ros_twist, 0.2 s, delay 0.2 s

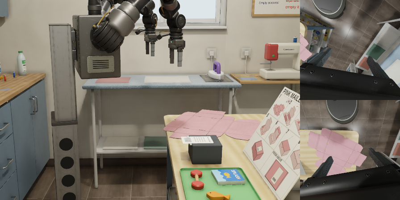R 457 26 1135, 0 0 -100, 0 100 0, 110. L 438 458 1140, 0 0 -100, 0 100 0, 110. Base. Camera -161 -1755 1385, 25 94 -23, 97 -26 -1

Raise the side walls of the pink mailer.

right_twist: {linear: {x: 0.000, y: 0.000, z: 0.000}, angular: {x: 0.00, y: 0.00, z: 0.00}}
right_gripper: {position: 0.110}
left_twist: {linear: {x: -0.001, y: 0.002, z: 0.000}, angular: {x: 0.00, y: 0.00, z: 0.00}}
left_gripper: {position: 0.110}
cmd_vel: {linear: {x: 0.000, y: 0.000}, angular: {z: -0.33}}
